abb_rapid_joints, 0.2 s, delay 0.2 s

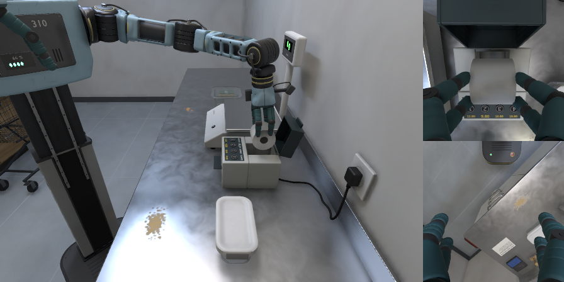R joints 123 30 -95 92 119 -100 -27, 443 -93 1348, 0 0 -100, 0 100 0, 112, tips 19 -66 131, 19 66 131, -19 66 131, -19 -66 131. L joints 75 49 -73 54 -106 85 -41, 592 448 1093, 7 7 -99, 70 -71 0, 53, tips 19 33 131, 19 -35 131, -19 -35 131, -19 34 131. Torso joints 880. Camera 953 -109 1440, -62 58 -52, 69 72 -1
T_ROB_R: MoveAbsJ [122.7,29.9,-94.9,91.9,118.7,-100.4,-26.6], vmax, fine, tool0;
T_ROB_R: g_MoveTo 111.7;
T_ROB_R: Set_thumb [18.6,-65.9,131.2];
T_ROB_R: Set_index [18.6,65.7,131.2];
T_ROB_R: Set_middle [-18.6,65.7,131.2];
T_ROB_R: Set_ring [-18.6,-65.7,131.2];
T_ROB_L: MoveAbsJ [75.2,48.7,-72.7,53.9,-105.7,85.0,-41.2], vmax, fine, tool0;
T_ROB_L: g_MoveTo 52.6;
T_ROB_L: Set_thumb [18.6,33.3,130.7];
T_ROB_L: Set_index [18.6,-35.5,131.1];
T_ROB_L: Set_middle [-18.6,-35.1,131.0];
T_ROB_L: Set_ring [-18.6,33.9,130.9];
Set_torso [880.1];

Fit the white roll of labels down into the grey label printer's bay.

T_ROB_L: MoveAbsJ [74.4,48.9,-72.8,54.4,-105.6,84.2,-40.9], vmax, fine, tool0;
T_ROB_L: g_MoveTo 37.7;
T_ROB_L: Set_thumb [18.6,22.8,129.4];
T_ROB_L: Set_index [18.6,-18.8,128.1];
T_ROB_L: Set_middle [-18.6,-19.1,128.0];
T_ROB_L: Set_ring [-18.6,17.9,127.9];
